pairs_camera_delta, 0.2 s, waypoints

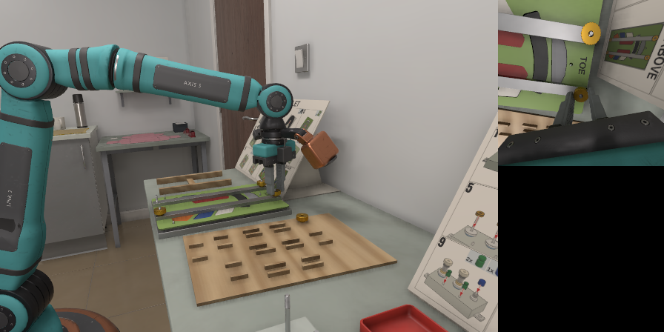R 69 58 846, 4 97 24, 75 -19 63, 26. Camera 310, -4 -97 -24

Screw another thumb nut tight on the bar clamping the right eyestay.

position x=+0 y=+0 z=-1 rotation rx=+1.5 ry=+33.5 rz=+8.2 grip=-11
